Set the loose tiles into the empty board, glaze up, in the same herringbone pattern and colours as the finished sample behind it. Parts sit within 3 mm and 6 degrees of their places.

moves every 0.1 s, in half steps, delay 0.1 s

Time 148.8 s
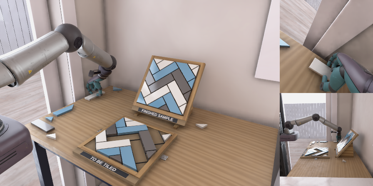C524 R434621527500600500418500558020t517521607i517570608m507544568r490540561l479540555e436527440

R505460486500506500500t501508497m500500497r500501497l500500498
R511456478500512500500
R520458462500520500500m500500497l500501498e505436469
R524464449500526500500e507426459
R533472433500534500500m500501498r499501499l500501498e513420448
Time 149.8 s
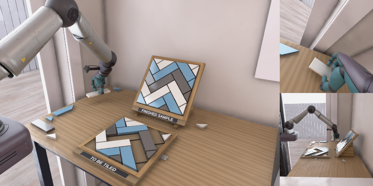C524 R443610509500600500443500582021t517521607i517570608m507545563r490542556l478542551e439503424

R565498372499568502500e522438407
R568498367499570502500e525446400
R570498361500572500500e531454392
R571500359500574500500
R570500358498574499500
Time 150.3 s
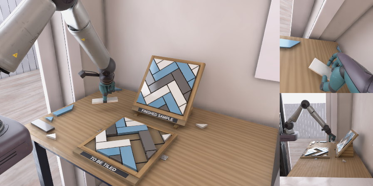C524 R457610485499600500486499599021t517521607i517570608m507545563r490543556l478542550e445490404

R570500358497574500500
R570500358497574500500
R571498356499576502500
R571498356500576500500
R570498358500576500500
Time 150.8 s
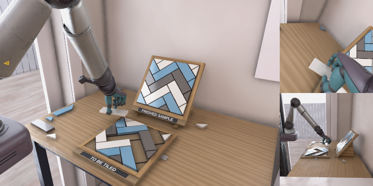C524 R472610453499600500542500591021t517521607i517570608m507545563r490543556l478542550e457491368

R570498361501576498500e501514382
R570498361500576500500e489508399
R570500361500574500500
R570500361500574500500
R564504369498570499500
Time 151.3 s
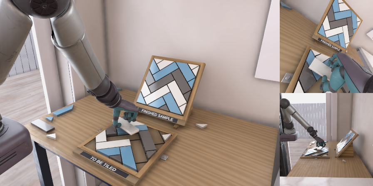C524 R485610428499600501579500561021t517521607i517570608m507545563r490543556l478542550e456492350

R558508381498564499500e485502455
R544512408498550499500
R531514436500534500500
R517512463500520500500
R507506483
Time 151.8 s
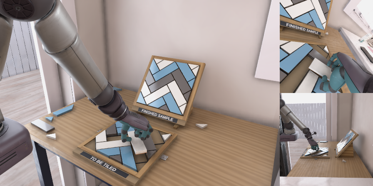C524 R497612405499600502597500523021t517521607i517570608m507545563r490543556l478542550e453493341

hold
hold
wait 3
R497498500
R496498502
hold
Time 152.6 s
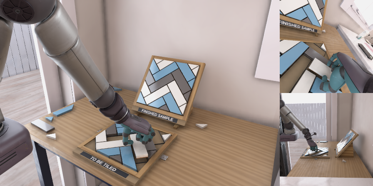C524 R497613404499600502598500520021t517521607i517570608m507545563r490543556l478542550e454494341

hold
hold
R497510500
R497518500
R497524500503500500500
R498522499
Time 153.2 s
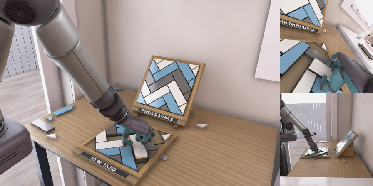C524 R497615404499600502598500520021t517521607i517570608m507545563r490543556l478542550e455496340

R498516499
hold
hold
hold
hold
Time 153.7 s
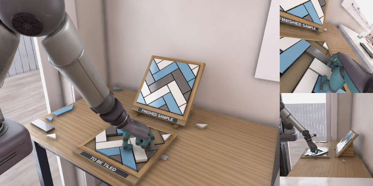C524 R497617404500600503598500520021t517521607i517570608m507545563r490543556l478542550e457498339

Rt500504499i501495499
Rt501500500i500499500
Rt500498500i500502500
Rt498495500i499505499
Rt498494500i499508499m500499503r500499502l500499501
Rt499496500m500499506r500497503l500498505
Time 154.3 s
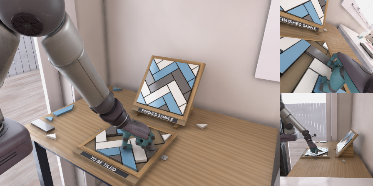C524 R497617404500600503598500520025t516518607i516573608m507545563r490543556l478542551e457498339

Rr500498506l500499504
Ri500501500m500500506r500499504l501498504
Rm500500506l501499504
Rr500500502l501499504
R498492499r500500502
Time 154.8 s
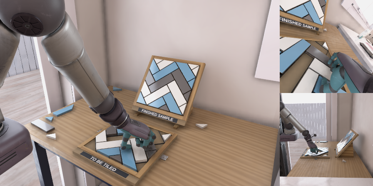C524 R497617404500600503598500520030t516515607i516578607m507543573r490541562l479539557e457498339

R499480502r500500502
R497458508r500500502l500500501e471462509
R494432515500498500500r500500502e452440519
R488412538500494500500r500500502e438424535
R480402569502490501500
